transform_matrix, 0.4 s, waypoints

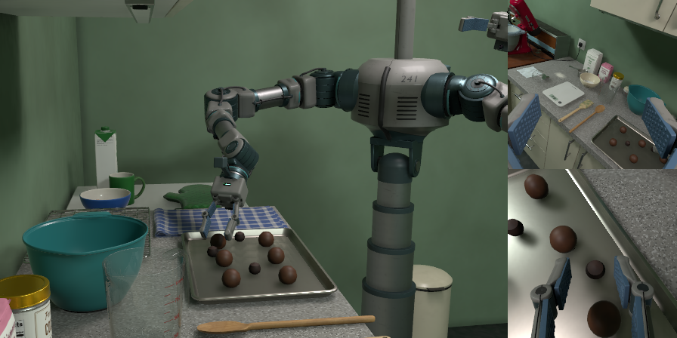R 698 -126 56, 74 24 -62, 31 -95 0, 44. L 454 345 485, 99 -15 -7, -13 -97 21, 96. Base. Camera 1703 661 463, -81 -55 -21, -57 82 1
right matrix: 0.593 0.307 0.745 0.698 0.189 -0.952 0.241 -0.126 0.783 -0.002 -0.622 0.056; gripper: 0.044
left matrix: 0.101 -0.134 0.986 0.454 0.195 -0.969 -0.151 0.345 0.976 0.207 -0.072 0.485; gripper: 0.096
base: 0.000 0.000 0.000

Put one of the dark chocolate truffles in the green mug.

right matrix: 0.590 0.314 0.744 0.710 0.193 -0.950 0.247 -0.124 0.784 -0.002 -0.621 0.027
left matrix: 0.100 -0.133 0.986 0.454 0.195 -0.969 -0.151 0.347 0.976 0.207 -0.071 0.485
